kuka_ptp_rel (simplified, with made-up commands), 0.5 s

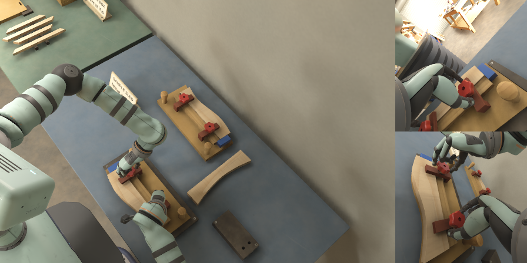R joints 33 29 -61 120 43 -90 68, 342 -8 893, 0 -1 -100, 79 62 -1, 28, tips 12 11 105, 14 67 106, 5 37 57. L joints 73 42 -93 91 143 -100 -95, 345 152 895, 0 0 -100, 100 -4 0, 29, tips 12 -11 104, 13 -67 106, 5 -37 56. Torso joints 335. Base. Camera 122 -372 2066, 37 36 -86, 76 -65 5

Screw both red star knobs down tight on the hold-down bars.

R: PTP_REL {A1 19.67, A2 7.42, A3 -10.67, A4 -15.77, A5 50.09, A6 26.64, A7 -81.60}
R: SET_middle({middle_x 0.0, middle_y -1.5, middle_z 4.4})
L: PTP_REL {A1 -8.04, A2 15.65, A3 4.03, A4 12.05, A5 -11.26, A6 39.27, A7 26.53}
L: GRIP(28.1)
L: SET_middle({middle_x 0.0, middle_y 0.8, middle_z 2.8})
SET_torso({t1 0.9})
